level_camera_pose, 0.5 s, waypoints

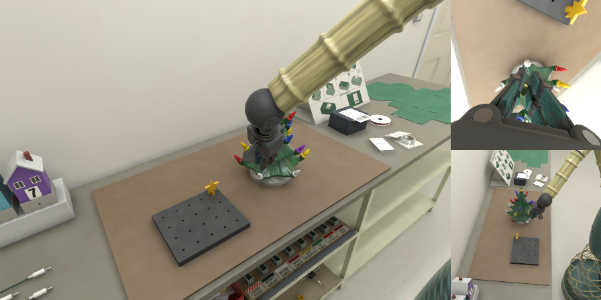R 89 446 631, 8 89 45, -57 -34 75, 12. Base. Camera 1466, -3 54 84, 100 5 0
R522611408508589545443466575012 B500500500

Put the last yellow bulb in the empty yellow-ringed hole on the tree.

R524612411508586550443463573000
